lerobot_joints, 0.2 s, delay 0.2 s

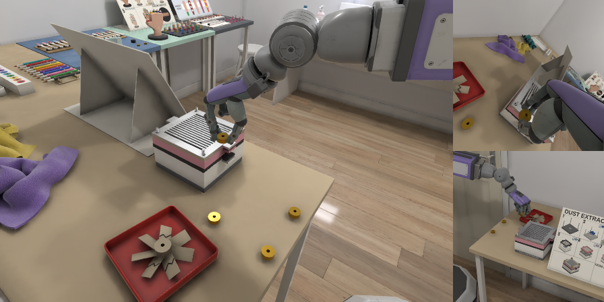R joints -11 81 9 -9 -45 15, 634 107 915, -1 -1 -100, 100 0 -1, 17, tips 15 29 122, 24 62 123, 6 61 123, -8 28 64, -17 31 57. Torso joints 695. Base. Camera 391 517 1216, 40 -71 -58, -85 -52 5
{"j1.pos": -11.0, "j2.pos": 80.8, "j3.pos": 8.7, "j4.pos": -9.5, "j5.pos": -45.2, "j6.pos": 15.2, "grip.pos": 18, "thumb_x.pos": 15.3, "thumb_y.pos": 29.3, "thumb_z.pos": 121.8, "index_x.pos": 24.1, "index_y.pos": 61.6, "index_z.pos": 122.7, "middle_x.pos": 6.0, "middle_y.pos": 60.9, "middle_z.pos": 122.8, "ring_x.pos": -7.8, "ring_y.pos": 28.4, "ring_z.pos": 64.5, "little_x.pos": -17.1, "little_y.pos": 31.1, "little_z.pos": 56.9, "t1.pos": 694.6, "forward.pos": 0.0, "left.pos": 0.0, "turn_left.pos": 0.0}

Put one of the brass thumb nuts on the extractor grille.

{"j1.pos": -3.6, "j2.pos": 81.6, "j3.pos": 41.6, "j4.pos": 24.4, "j5.pos": -52.4, "j6.pos": -43.4, "grip.pos": 2, "thumb_x.pos": 17.2, "thumb_y.pos": 50.9, "thumb_z.pos": 113.7, "index_x.pos": 22.3, "index_y.pos": 51.2, "index_z.pos": 119.6, "middle_x.pos": 5.7, "middle_y.pos": 51.5, "middle_z.pos": 118.7, "ring_x.pos": -8.0, "ring_y.pos": 28.4, "ring_z.pos": 63.9, "little_x.pos": -16.6, "little_y.pos": 30.7, "little_z.pos": 58.1, "t1.pos": 694.6, "forward.pos": 0.0, "left.pos": 0.0, "turn_left.pos": 0.0}
